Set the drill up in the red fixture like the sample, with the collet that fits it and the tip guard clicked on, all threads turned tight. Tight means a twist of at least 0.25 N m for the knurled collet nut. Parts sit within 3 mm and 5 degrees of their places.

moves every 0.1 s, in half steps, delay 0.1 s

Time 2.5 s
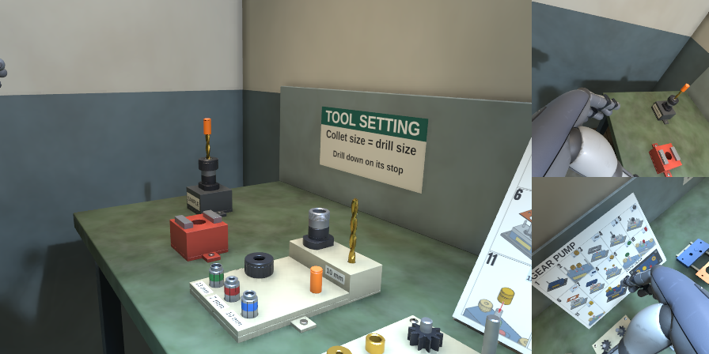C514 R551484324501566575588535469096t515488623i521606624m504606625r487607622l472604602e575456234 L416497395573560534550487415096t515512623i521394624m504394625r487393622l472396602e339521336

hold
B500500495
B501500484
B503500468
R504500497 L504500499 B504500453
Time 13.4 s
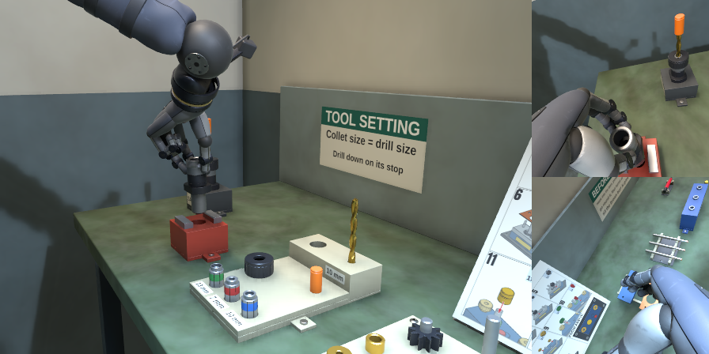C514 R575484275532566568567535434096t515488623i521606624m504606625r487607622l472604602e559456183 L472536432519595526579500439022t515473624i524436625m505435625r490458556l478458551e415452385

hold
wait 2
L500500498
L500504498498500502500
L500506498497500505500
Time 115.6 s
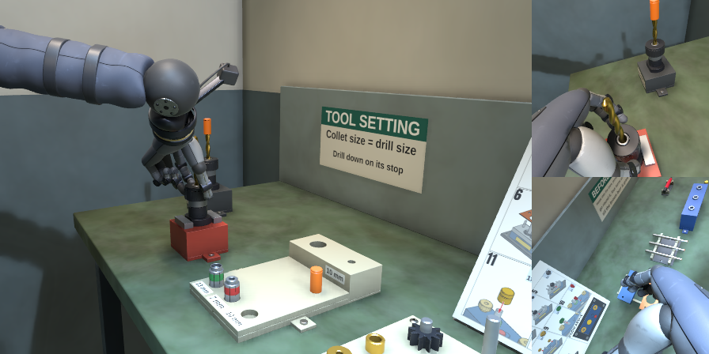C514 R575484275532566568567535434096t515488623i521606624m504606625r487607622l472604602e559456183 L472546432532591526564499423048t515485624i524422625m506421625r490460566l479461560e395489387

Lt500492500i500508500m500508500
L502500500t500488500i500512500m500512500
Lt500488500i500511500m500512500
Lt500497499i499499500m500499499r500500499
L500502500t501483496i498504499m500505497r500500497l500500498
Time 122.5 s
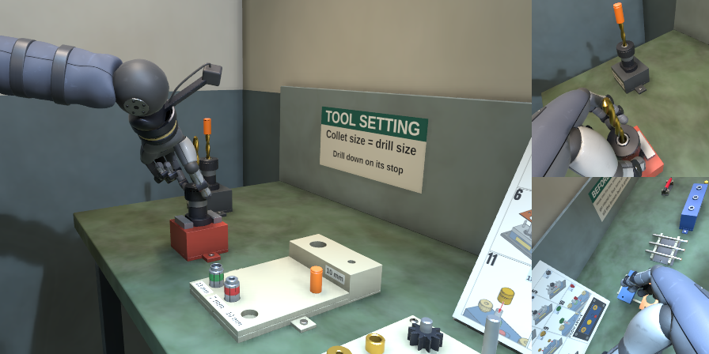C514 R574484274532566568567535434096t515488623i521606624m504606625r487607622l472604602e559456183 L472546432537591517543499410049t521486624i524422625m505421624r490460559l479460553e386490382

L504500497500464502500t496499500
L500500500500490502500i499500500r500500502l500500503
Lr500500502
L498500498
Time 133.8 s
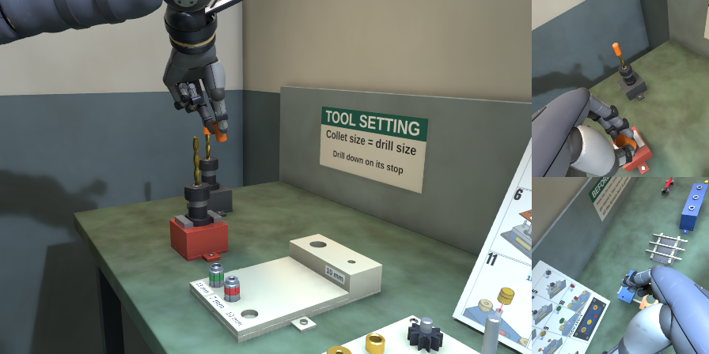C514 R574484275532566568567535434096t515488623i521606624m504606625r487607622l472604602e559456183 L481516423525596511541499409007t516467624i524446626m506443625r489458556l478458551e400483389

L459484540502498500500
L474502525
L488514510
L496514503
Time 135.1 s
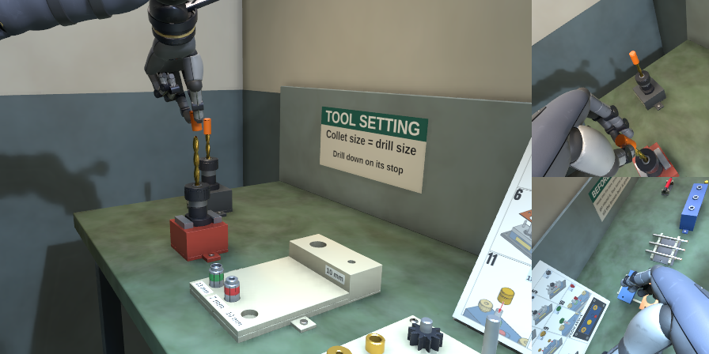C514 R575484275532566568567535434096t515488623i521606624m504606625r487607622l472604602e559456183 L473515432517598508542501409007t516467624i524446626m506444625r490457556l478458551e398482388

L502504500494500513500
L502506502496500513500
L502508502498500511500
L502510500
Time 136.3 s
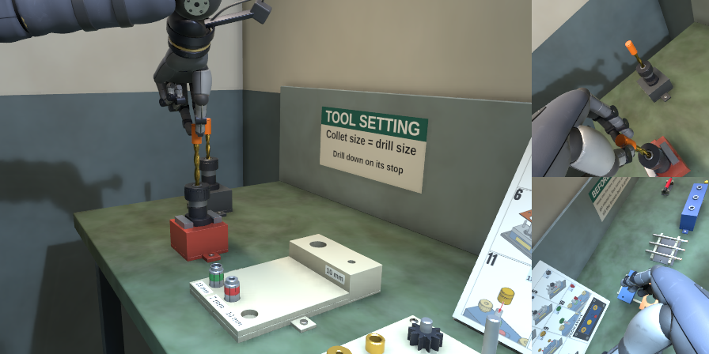C514 R575484275532566568567535434096t515488623i521606624m504606625r487607622l472604602e559456183 L473520432506600505542502409007t516467624i524446626m506444625r490457556l478458551e402482390

L500510500
L500510500
L498510498
L498510498
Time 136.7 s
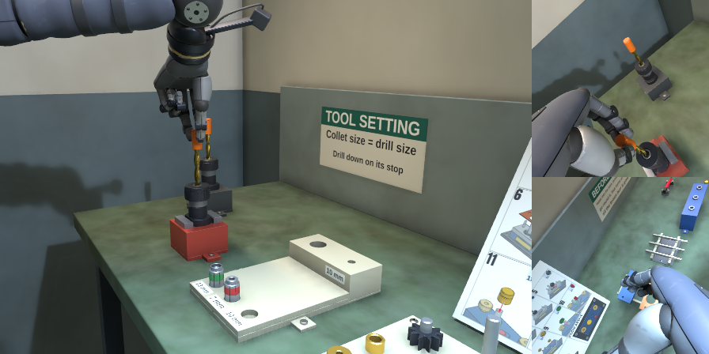C514 R575484275532566568567535434096t515488623i521606624m504606625r487607622l472604602e559456183 L473523432506600505542502409007t516467624i524446626m506444625r490457556l478458551e402483390

L500508500
hold
hold
Lt499493498i499505498m500504499
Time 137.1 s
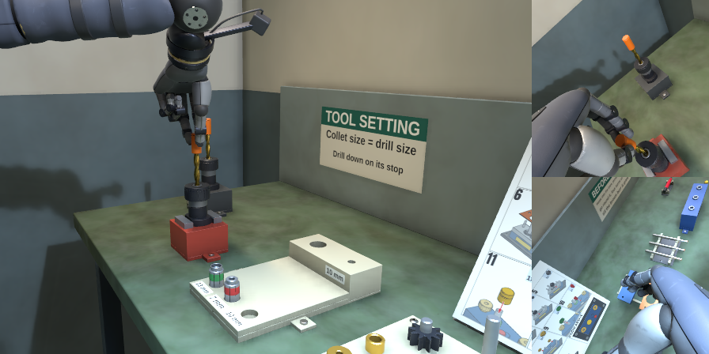C514 R575484274532566568567535434096t515488623i521606624m504606625r487607622l472604602e559456183 L473524432506600505542502409007t516467624i524446626m506444625r490457556l478458551e402483390

L500498500t500498499i500502499m500501499
L500486500t500501500i500499500m500499500
L500472500t500502500i500497500m500498500
L500464500t500503500i500496500m500497500
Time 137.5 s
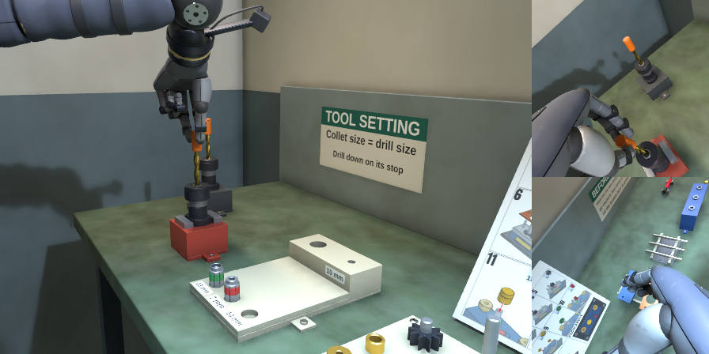C514 R575484275532566568567535434096t515488623i521606624m504606625r487607622l472604602e559456183 L473522432506600505542502409010t516468624i524445626m506442625r490457556l478458551e402483390

L500464500t500504500i500496500m500496500
L500476500t500511500i499485500m500487500r500502503l501502502
Lt500507500r500501503l501503503
Lm500492500r500502507l500502505
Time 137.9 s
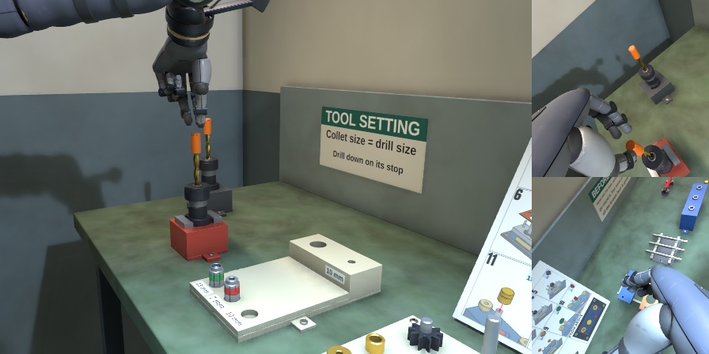C514 R575484274532566568567535434096t515488623i521606624m504606625r487607622l472604602e559456183 L473516432506600505542502409026t516476624i524435626m506434625r490458557l478459552e403482390

Li500497500r500500504
Li500499500r500501503l501501503
Lt514493501i501489501m500495501r500500503l501500502
Lt539475493i502467496m500477504r500502517l501502506
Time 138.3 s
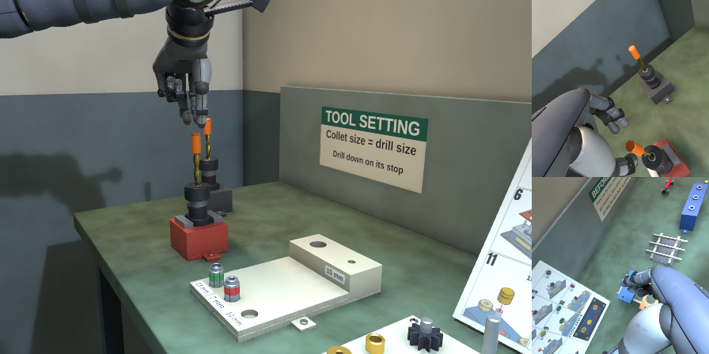C514 R575484275532566568567535434096t515488623i521606624m504606625r487607622l472604602e559456183 L473516432506600505542502409034t518477624i524426626m506428626r490459563l479462557e403482390

Lt550455478i503447486m500444496r497477550l497494529
Lt537441462i502443474m498430479r492426551l488460546
Lt503439455i501461476m498445474r493396515l477425527
Lt489460469l482427502
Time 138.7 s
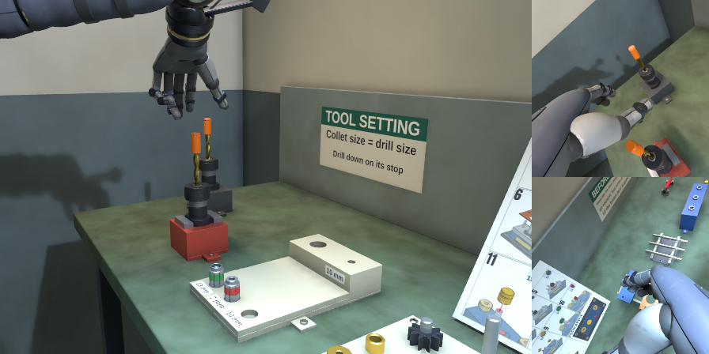C514 R575484275532566568567535434096t515488623i521606624m504606625r487607622l472604602e559456183 L473516432506600505542502409041t572416588i527363604m505357611r483393621l464427605e403482390

Lt488483488i500497497m499495496r500472486l495454483
Lt497501502i496512511m500510508r500498498l500485489
Lt497513510i490540526m499546521r501521512l502502502
Lt489527513i491571526m500589502r504569510l507540515
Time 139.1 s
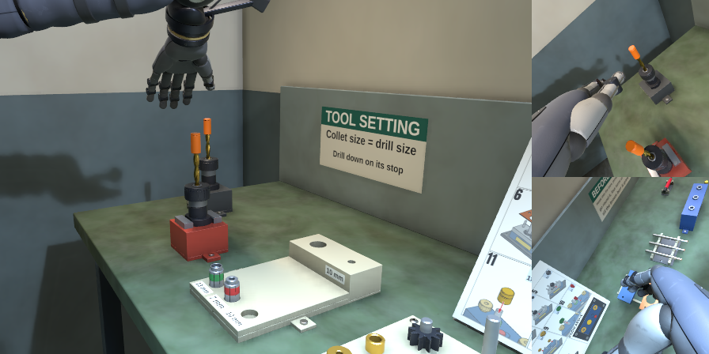C514 R575484275532566568567535434096t515488623i521606624m504606625r487607622l472604602e559456183 L473516432506600505542502409024t560400577i524366606m504357611r483364605l459381589e403482390

Lt477539508i496579513m502591464r507593477l515574497
Lt467545495i499551502m503558454r506572452l516570468
Lt476531493r504530456l506539457
Lt485519496i500507498r501504481l504509472
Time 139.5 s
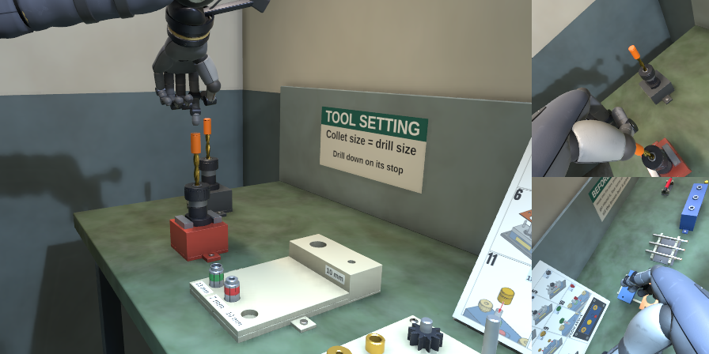C514 R575484275532566568567535434096t515488623i521606624m504606625r487607622l472604602e559456183 L473516432506600505542502409000t532444585i517445627m506455583r490459580l473460578e403482390

Lt494505498i500504499m500501494r500501493l504500493
Lt499502499i500504499m500500495r500500495l501500497
L497504496512500500500t498501499
L497510494524500497500t499501499
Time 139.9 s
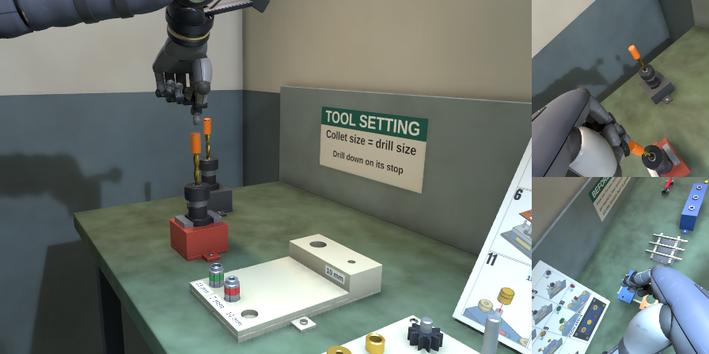C514 R575484275532566568567535434096t515488623i521606624m504606625r487607622l472604602e559456183 L473516432506600506542503409000t523455581i517451625m506457575r490460567l478462561e403482390

L495512493530500496500t498501499
L497512494530500496500t499500499
L497516496518500499500
L500518498506500499500
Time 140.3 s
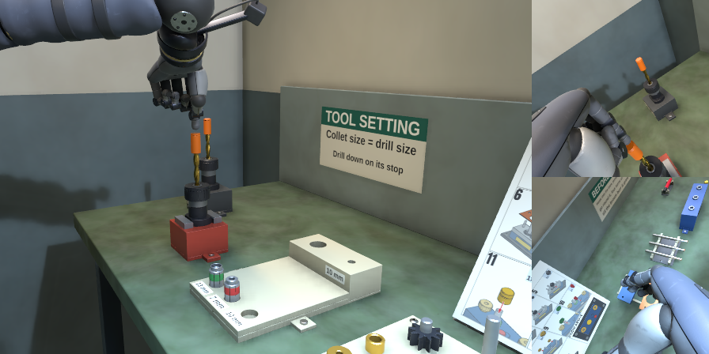C514 R574484274532566568567535434096t515488623i521606624m504606625r487607622l472604602e559456183 L472519432508596527542521412000t521456580i517452625m506457575r490460566l478461560e399484389

L500518500
L500524500i500501500
L500532500
L498538502
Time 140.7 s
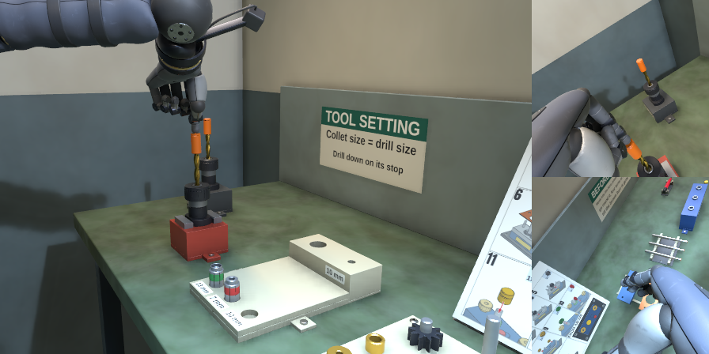C514 R574484274532566568567535435096t515488623i521606624m504606625r487607622l472604602e559456183 L472520431509595529543523413000t521456580i517451625m506457575r490460566l478461560e398485389

hold
L499536506i500501500
Li500502499
Li500501500
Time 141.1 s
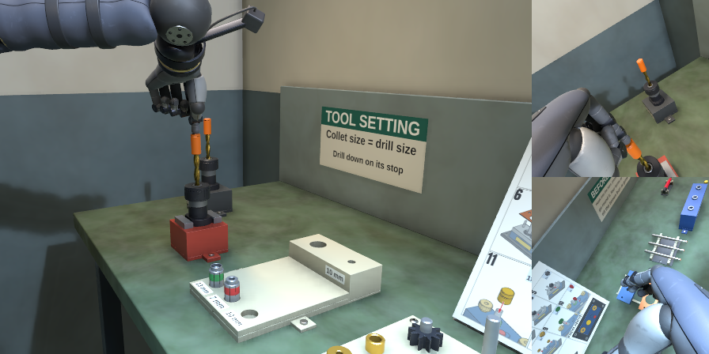C514 R574484273532566568567535435096t515488623i521606624m504606625r487607622l472604602e559456183 L472520431509595530543524413000t521456580i517450625m506457575r490460566l478461560e398485389

Li501503499
L499526506492500501500
L499508506489502498500i501504499
L496486503489502494500i500504499
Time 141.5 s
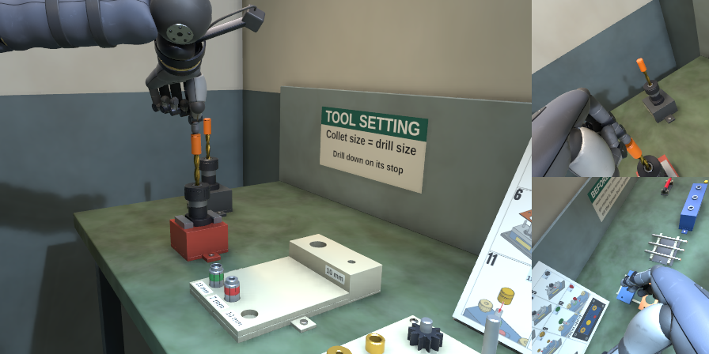C514 R574484274532566568567535435096t515488623i521606624m504606625r487607622l472604602e559456183 L472520431509595529543522413000t521456580i517450625m506457575r490460566l478461560e398485389

L492462489490502490500
L485446464489502486500i500501500
L474448438486502482500i500498501
L470462430486502482500
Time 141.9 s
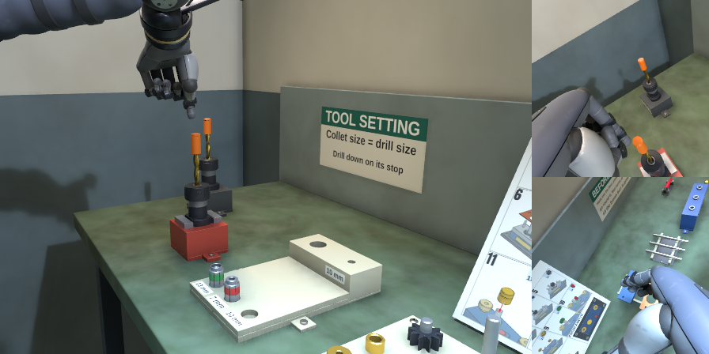C514 R575484275532566568567535434096t515488623i521606624m504606625r487607622l472604602e559456183 L470512426518596521543511410000t521456580i517453624m506457575r490460566l478461560e394485387

L474480436487502486500
L478492449490502490500
L485496464492502491500
L492496479
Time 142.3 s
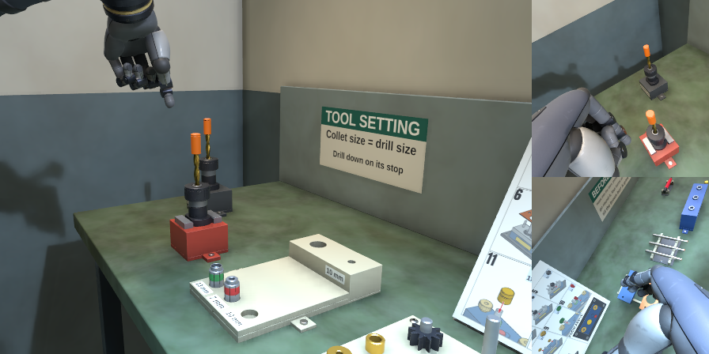C514 R575484275532566568567535434096t515488623i521606624m504606625r487607622l472604602e559456183 L465508412529595512542499409000t521456580i518452625m506457575r490460566l478461560e385487382

L498498490
hold
L500502502
hold
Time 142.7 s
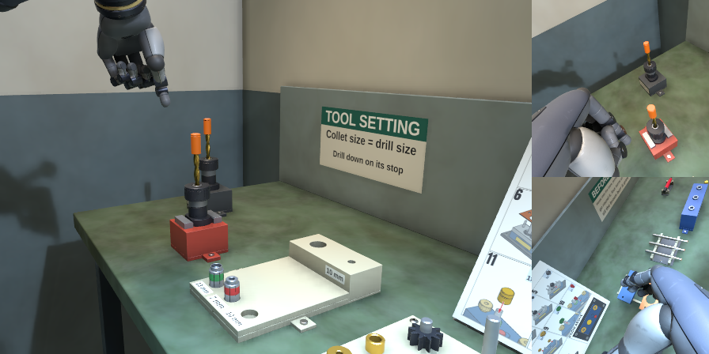C514 R575484275532566568567535434096t515488623i521606624m504606625r487607622l472604602e559456183 L465507411529595512542498409000t521456580i518452625m506457575r490460566l478461560e384487382

Lt500500503i499496501m500500501
Lt499503520i499481504m499499513r500501506l500500502
Lt496522540i500461504m498483537r499497528l501503516
Lt495545540i502451499m498460547r497469552l499487540
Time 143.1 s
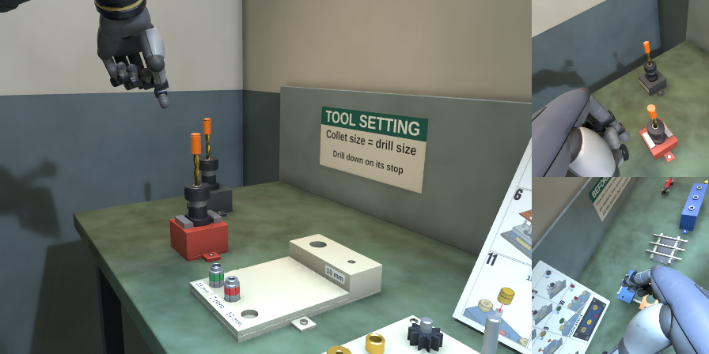C514 R575484274532566568567535434096t515488623i521606624m504606625r487607622l472604602e559456183 L464508411529595512542498409000t520459601i516433629m505455591r490462575l478463564e384487382

Lt496549523i505462496m499445534r496441548l494453545
Lt498537504i504479495m500453514r498442526l492434525
Lt499518497m500475501r500461504l497451504
Lt499508498m500489500r501483498l499475493
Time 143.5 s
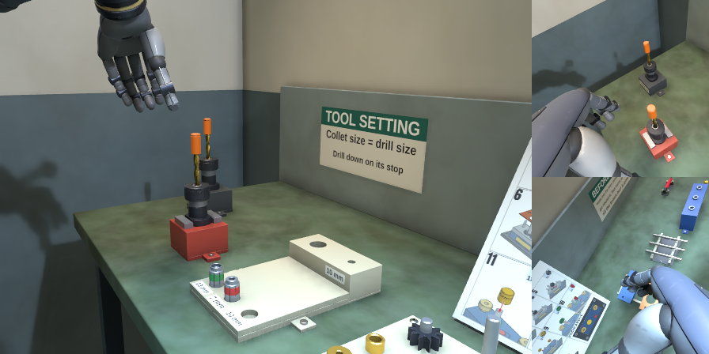C514 R575484275532566568567535434096t515488623i521606624m504606625r487607622l472604602e559456183 L464508411529595512542498409093t516507624i521397625m504400626r487405623l471410608e384487382

hold
Lt500501500r500497499
Ll500498499
hold
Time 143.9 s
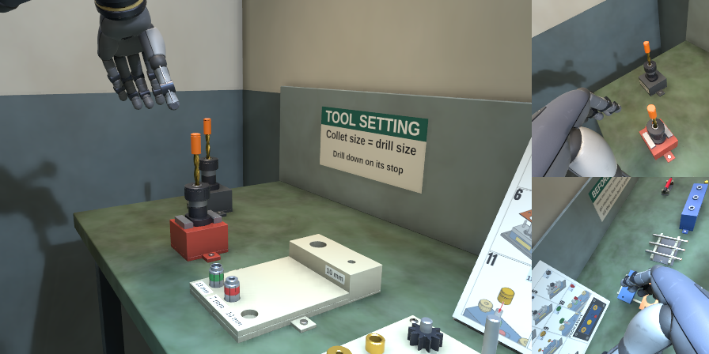C514 R575484275532566568567535434096t515488623i521606624m504606625r487607622l472604602e559456183 L464508411529595512542498409096t515512623i521399626m504394625r487394622l472396603e384487382

hold
hold
hold
hold
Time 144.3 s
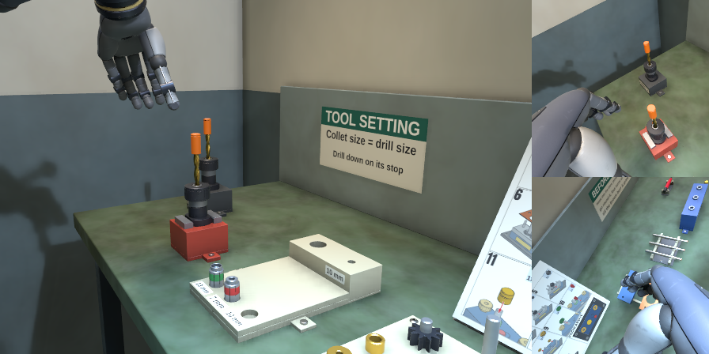C514 R575484275532566568567535434096t515488623i521606624m504606625r487607622l472604602e559456183 L464508411529595512542498409096t515512623i521399626m504394625r487393621l472395602e384487382

hold
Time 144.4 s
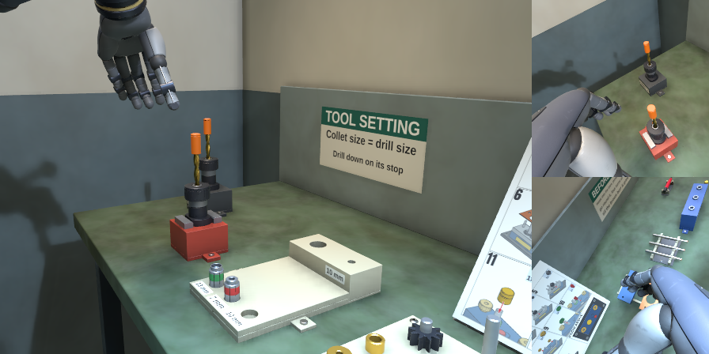C514 R575484275532566568567535434096t515488623i521606624m504606625r487607622l472604602e559456183 L464508411529595512542498409096t515512623i521399626m504394625r487393621l472395602e384487382

hold
hold
hold
hold
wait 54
done
